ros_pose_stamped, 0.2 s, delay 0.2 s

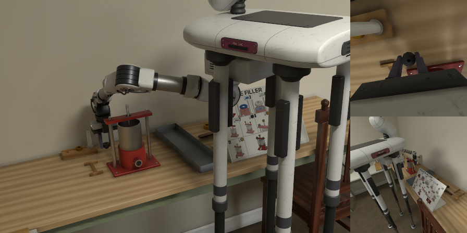R 747 237 60, 1 1 -100, -30 -95 -1, 33. Base. Camera -789 1124 894, 70 -60 -38, -66 -75 -5
pose: {position: {x: 0.7474, y: 0.2366, z: 0.0603}, orientation: {x: -0.989, y: 0.151, z: -0.004, w: 0.006}}
gripper: {position: 0.0328}
base: {forward: 0.0000, left: 0.0000, turn_left: 0.000}

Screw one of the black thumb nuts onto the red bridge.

pose: {position: {x: 0.7345, y: 0.2410, z: 0.1047}, orientation: {x: -0.999, y: -0.050, z: -0.004, w: 0.002}}
gripper: {position: 0.0217}
